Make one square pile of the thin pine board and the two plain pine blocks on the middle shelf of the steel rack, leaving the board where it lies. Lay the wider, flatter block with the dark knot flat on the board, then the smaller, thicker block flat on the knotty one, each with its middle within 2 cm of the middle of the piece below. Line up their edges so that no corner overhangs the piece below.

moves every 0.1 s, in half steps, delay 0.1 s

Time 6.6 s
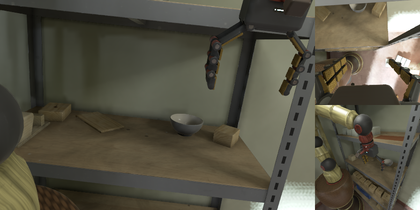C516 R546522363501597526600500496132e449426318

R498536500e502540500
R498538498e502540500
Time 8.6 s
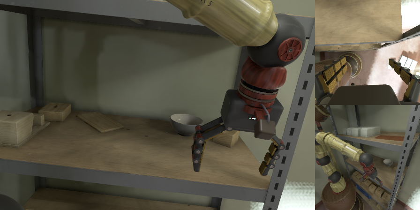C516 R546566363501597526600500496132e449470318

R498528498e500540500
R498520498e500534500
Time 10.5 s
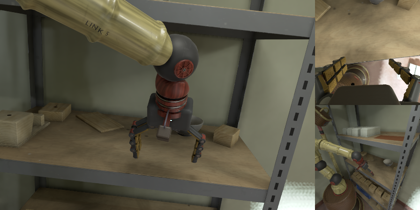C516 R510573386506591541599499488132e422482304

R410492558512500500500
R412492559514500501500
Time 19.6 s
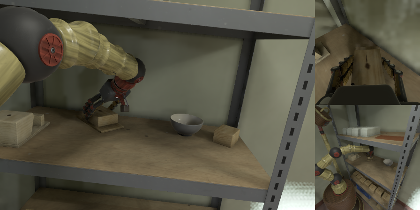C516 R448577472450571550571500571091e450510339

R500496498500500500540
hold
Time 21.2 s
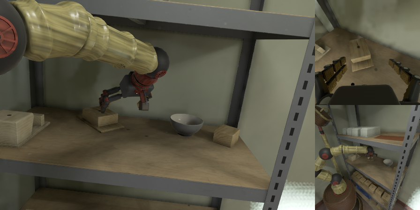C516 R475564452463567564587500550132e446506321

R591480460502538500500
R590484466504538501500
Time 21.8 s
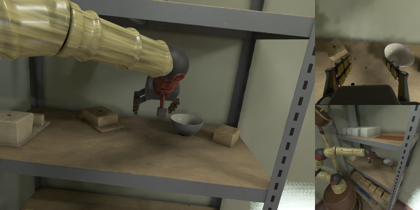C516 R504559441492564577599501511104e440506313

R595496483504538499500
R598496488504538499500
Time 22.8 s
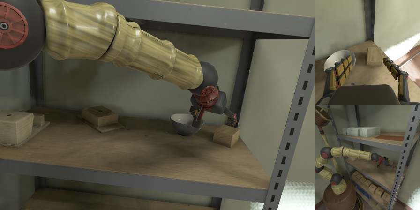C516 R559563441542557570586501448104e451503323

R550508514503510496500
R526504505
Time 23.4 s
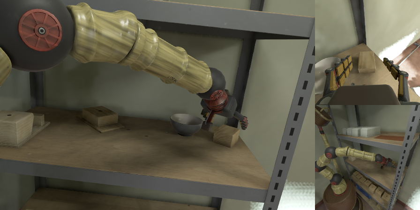C516 R568565444547556568582500443104e458504329

R514536525500500500488
R517548530
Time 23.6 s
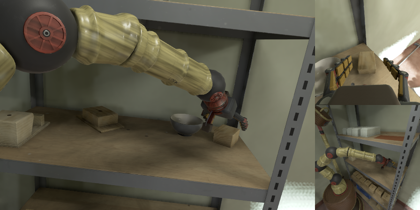C516 R569568445547556568582500443104e459504330

R515542527
R513532519
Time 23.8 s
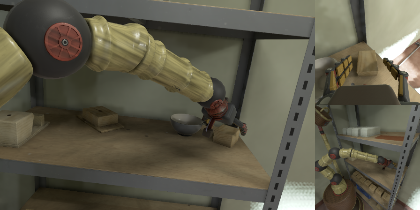C516 R571573449547557568582500443104e462506334

R510522512502500498460
R505510505502500498460
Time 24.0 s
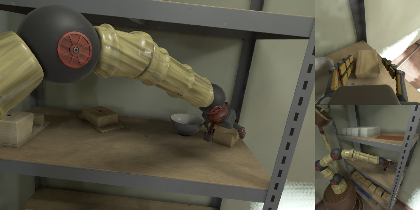C516 R572577451547556568582500443092e465509336

R502502500500500500460
R500496498500500500460
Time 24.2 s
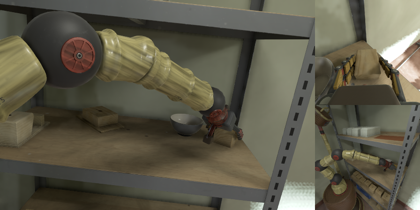C516 R573578452548556568582500443074e466510337

R500496498500500500460
R498496498500500500490
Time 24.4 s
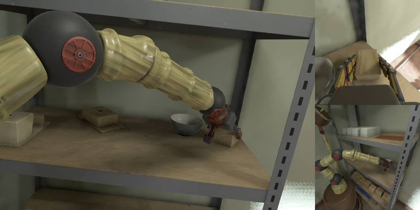C516 R573578452548556568582500443070e466510337

R498496498502500500490
R499496496502500500490
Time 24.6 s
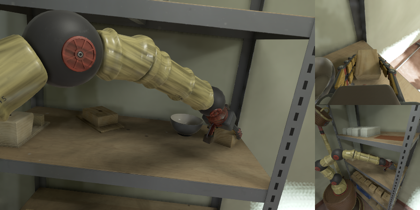C516 R573578452548556568582500443069e466510337

hold
R500498498500500500500
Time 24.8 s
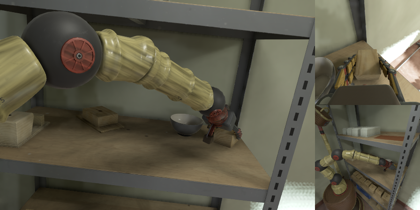C516 R573578452547556568582500443069e466510337

hold
hold
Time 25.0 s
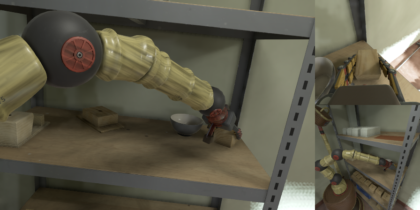C516 R573578452548556568582500443069e466510337

hold
R499478496
R493458495500496500500
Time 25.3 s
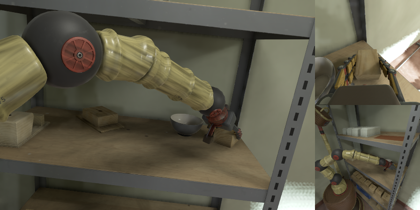C516 R573578452548556568582500443069e466510337

R480432490500490500500
R463422483500482500500
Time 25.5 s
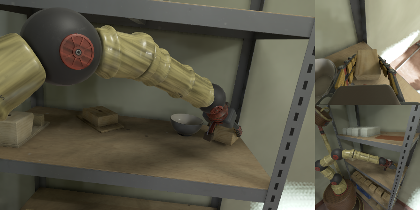C516 R572574452547556568583500444069e465509336

R439422476502476500500
R419434475502472500500
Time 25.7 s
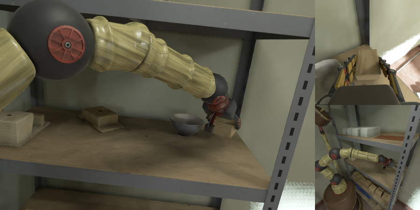C516 R568566451542556571586500449069e462507333

R404448478500470500500
R395462482500466502500
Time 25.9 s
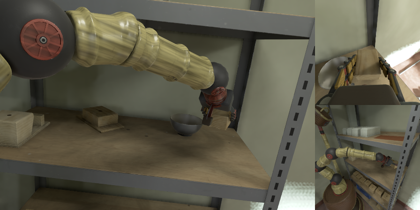C516 R559559448535555576591500458069e457506328

R392474488500464502500
R390482489500462502500
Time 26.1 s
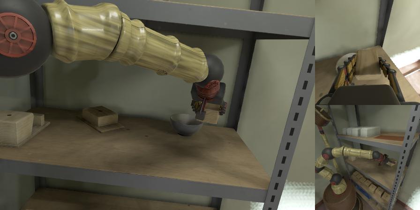C516 R548555446526555579595500469069e452506324

R389486493500460500500
R389490497500460500500
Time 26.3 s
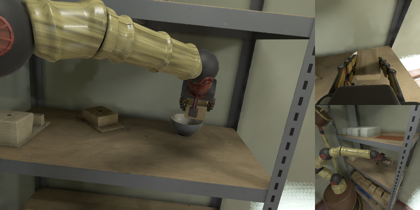C516 R536553445515556582598500482069e448506320

R389494503500460502500
R393500508500460502500
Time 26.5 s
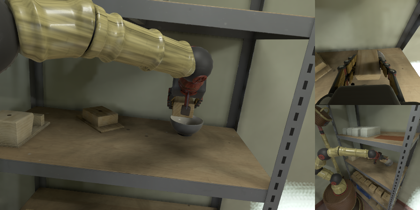C516 R524552445503556583600499497069e445506318

R394502512500460502500
R393502514500462502500
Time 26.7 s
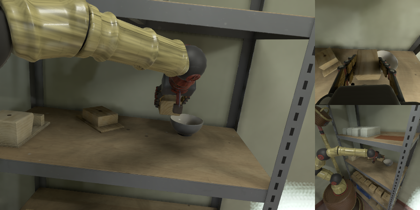C516 R512553447491556582599499511069e444507317

R390504520502462502500
R390506524502460500500
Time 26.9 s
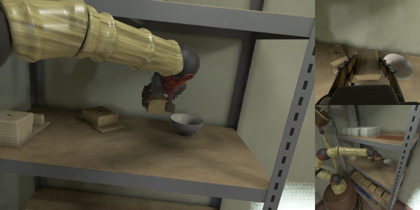C516 R501553449480556580597500525069e444507317

R393508529500462500500
R394508533500464502500
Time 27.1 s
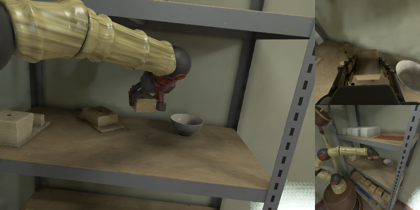C516 R489554452469556577592499538069e445507318

R395510537502466502500
R398512542502468500500
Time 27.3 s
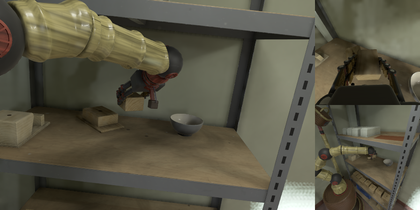C516 R478555455459557571586500550069e446507321

R405514541502472500500
R415512541502476502500
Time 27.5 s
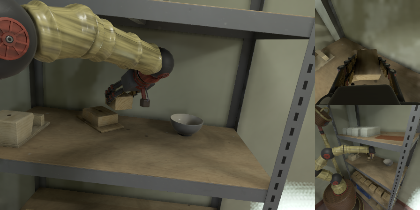C516 R467557460451556566580499560069e448507325

R433512532500484502500
R453510522500490500500
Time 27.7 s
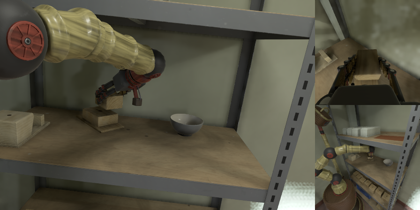C516 R457559465445556561574500567069e450507330

R474502509
hold
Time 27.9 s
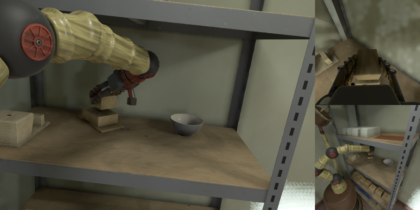C516 R452561468442557559571500570069e450508332

R499496496
R501498496
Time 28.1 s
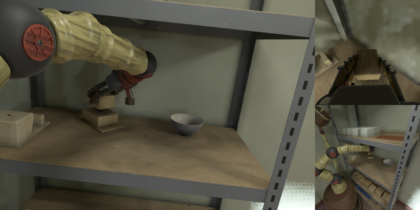C516 R451561469442556559571500570069e450508332

hold
hold
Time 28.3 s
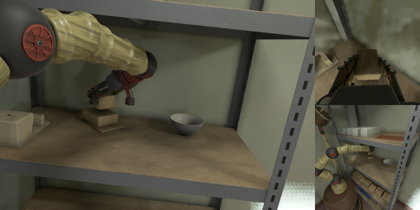C516 R451561469442556559571500570069e450508332

R500508498
R500520498500498502500
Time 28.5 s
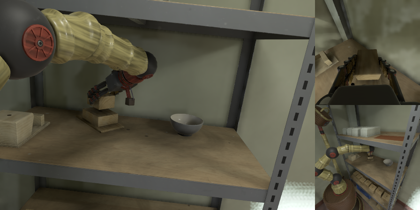C516 R451561469442556559571500570069e450508333

R500522498
R500516498500500500540
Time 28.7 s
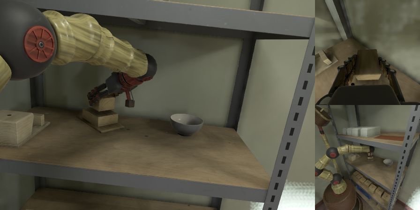C516 R451563469441556558571500571069e451508333

R499508496500502500540
R499500496502500500540
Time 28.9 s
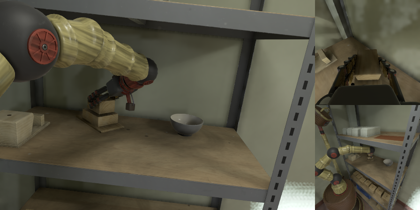C516 R451566469441556558570501571069e451509334

R499498496500500500540
R500498498500500500537
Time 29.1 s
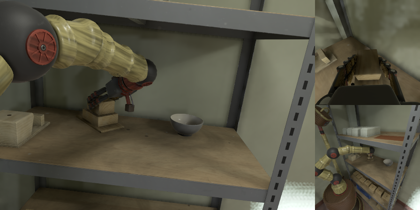C516 R451566469441556559571500571075e451509334

R500496498
hold
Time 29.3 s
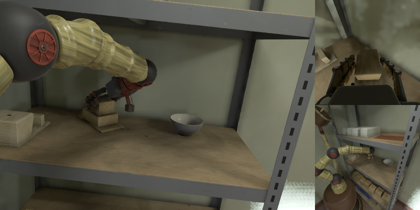C516 R451566469441556558571500571090e451509334

hold
Re498526498
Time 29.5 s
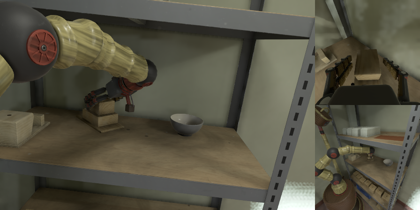C516 R451566469441556559571500571108e451509334

Re498526498
hold
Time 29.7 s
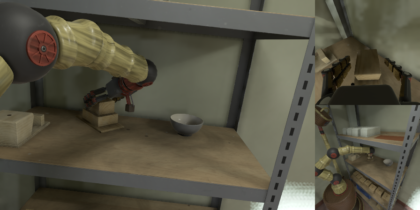C516 R451566469441556559571500571112e451510334

hold
hold
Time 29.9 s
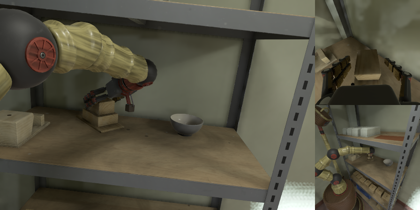C516 R451566469441556559571500571112e451512333

R514486482
R531474467
